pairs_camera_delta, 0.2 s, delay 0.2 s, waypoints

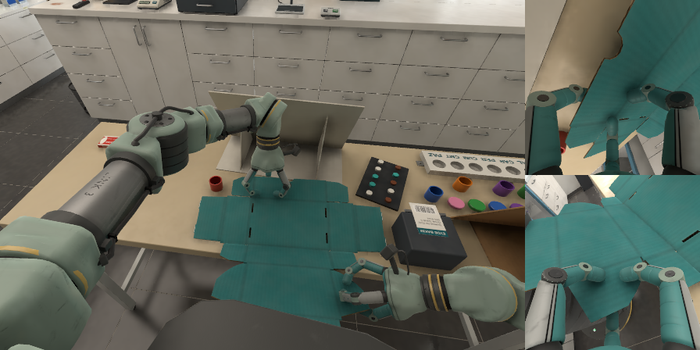R 171 246 540, -80 24 55, 58 14 80, 23, tips 0 -20 133, 17 10 133, -17 10 133. L 14 50 745, 0 85 53, 82 30 -48, 45, tips 0 30 133, 27 -15 133, -26 -15 132. Base. Camera 610, 0 -70 -72

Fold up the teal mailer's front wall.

R: position x=+0 y=+0 z=+0 rotation rx=-0.2 ry=-0.1 rz=+0.1 thumb thumb_x=+0 thumb_y=+0 thumb_z=+0 index index_x=+0 index_y=+0 index_z=+0 middle middle_x=+0 middle_y=+0 middle_z=+0 | L: position x=-1 y=+4 z=-2 rotation rx=-0.1 ry=+0.0 rz=-0.1 grip=+1 thumb thumb_x=+0 thumb_y=+1 thumb_z=+0 index index_x=+0 index_y=+0 index_z=-1 middle middle_x=+0 middle_y=+0 middle_z=+0 | base forward=+0 left=+0 turn_left=+0.0
